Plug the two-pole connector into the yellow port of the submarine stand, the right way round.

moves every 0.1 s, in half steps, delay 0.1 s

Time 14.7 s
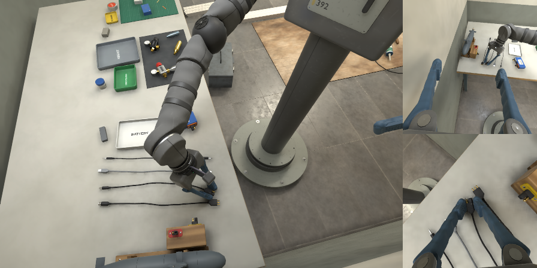C561 R504678296542588478454500411016e505606388 L581589284418551473476511596124e718559310

hold
hold
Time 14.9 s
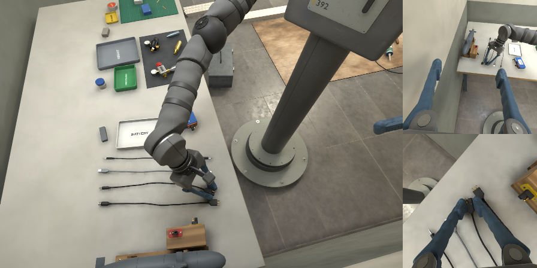C561 R504678296542588478454500411016e505606388 L581589284418551473476511596124e718559310

hold
R500492500500508500500
R497474497500514500500
R493460495500526500500
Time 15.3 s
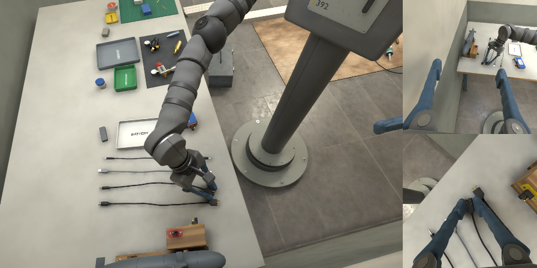C561 R504678296541588478452500412016e503607390 L581589284418551473476511596124e718559310

R490454492500536500500
R485460489500542500500
